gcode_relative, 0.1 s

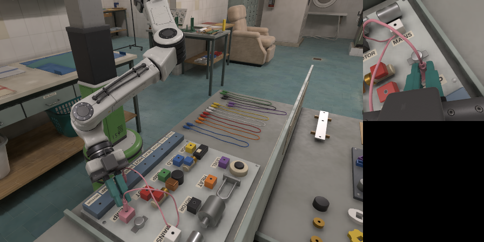R 660 -575 68, 69 -25 -67, -34 -94 1, 12. Base. Camera 1000 -837 535, -45 73 -50, 85 52 -1

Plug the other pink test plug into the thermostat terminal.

G91 G1 X-0.7 Y0.8 Z-3.1 A0.0 B0.0 C0.0 S0.0
